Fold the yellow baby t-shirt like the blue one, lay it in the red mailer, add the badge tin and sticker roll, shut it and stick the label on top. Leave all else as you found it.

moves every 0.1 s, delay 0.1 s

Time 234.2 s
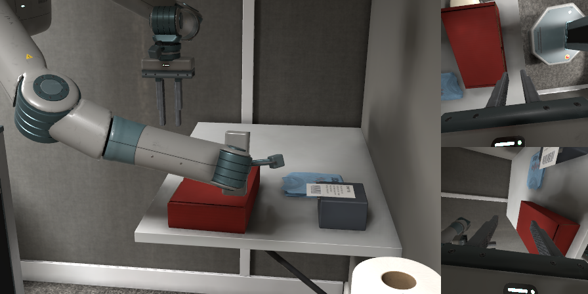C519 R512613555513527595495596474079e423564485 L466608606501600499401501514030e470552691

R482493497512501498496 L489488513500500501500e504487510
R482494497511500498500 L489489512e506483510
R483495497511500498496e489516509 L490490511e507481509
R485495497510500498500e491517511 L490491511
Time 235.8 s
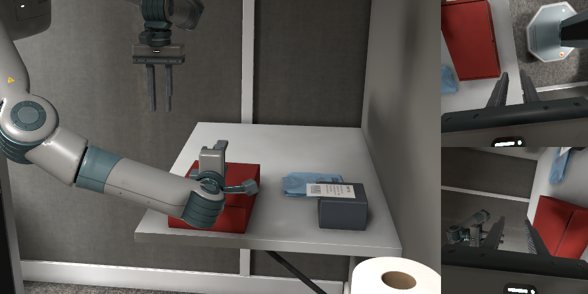C519 R501610553515500599500600500047e413574489 L460602614500600500401500514030e471545698

R499498501500500500496
hold
R499499501500500500496
hold
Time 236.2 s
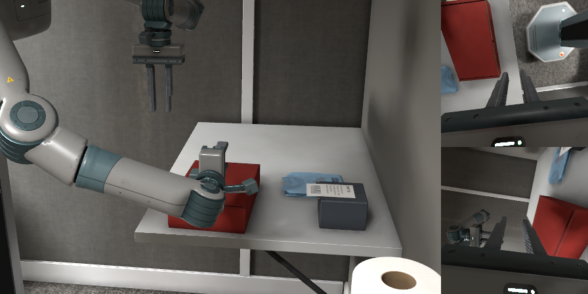C519 R501610553515500599500600500039e413574488 L460602614500600500401500514030e471545698

R499499501500500500496
B502500500
B509500500
B520500500
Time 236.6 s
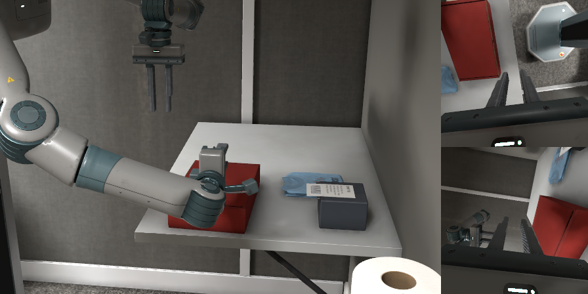C519 R501610553515500599500600500031e413574488 L460602614500600500401500514030e471545698

B530500499
B538500499
R501501500 B544500499
B548500499
